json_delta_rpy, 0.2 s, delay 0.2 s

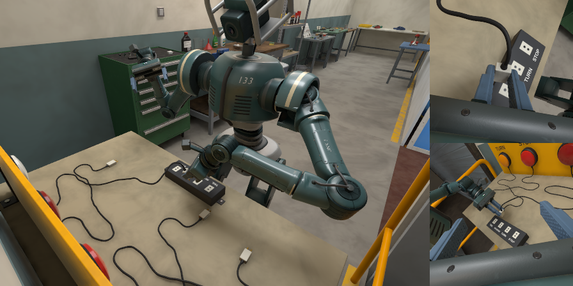R 241 -273 325, 53 80 -30, 75 -60 -28, 110. L 324 0 106, 3 -66 -75, -94 -27 20, 21. Base. Camera 753 439 611, -67 -52 -53, -63 77 4

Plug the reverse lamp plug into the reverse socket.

{"left": {"position": {"x": -12.7, "y": 3.8, "z": -3.0}, "rotation": {"roll": -4.9, "pitch": -4.2, "yaw": -4.3}, "grip": 0.00}}
